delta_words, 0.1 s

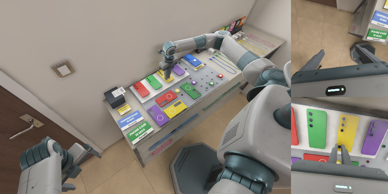R 121 798 738, 0 100 -1, 83 0 56, 15. L -282 613 73, 0 100 0, 59 0 81, 128. Base. Camera 866, -5 82 57, 100 6 0

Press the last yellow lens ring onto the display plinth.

R left 31 away 46 tipaway 1 close 8 L right 0 B500500500
